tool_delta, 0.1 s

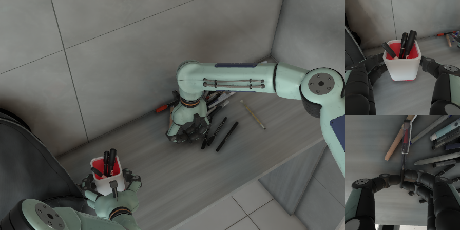R 49 1090 825, -2 100 -2, 87 2 49, 4, tips 0 -14 158, 15 13 159, -15 11 159. L -185 1033 631, -29 41 86, 95 0 32, 77, tips 0 51 176, 15 -49 178, -15 -49 178. Camera 1105, 0 76 65, 100 0 0

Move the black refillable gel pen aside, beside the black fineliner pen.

R500500486500500500496t500507495i500494497m500494497 L500500500500500500486t500484498i500512499m500512499
